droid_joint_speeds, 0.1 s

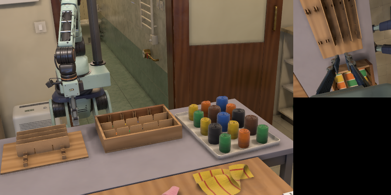R joints -1 31 -14 99 9 51 74, 528 -82 123, 0 1 -100, -100 2 0, 22. Torso joints 372. Base. Camera 1978 -191 801, -88 26 -39, 30 95 -5

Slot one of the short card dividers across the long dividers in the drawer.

[0.44, 0.20, -0.03, -0.36, 0.05, 0.17, -0.45, 0.84, 0.000, 0.000, 0.000, 0.00]
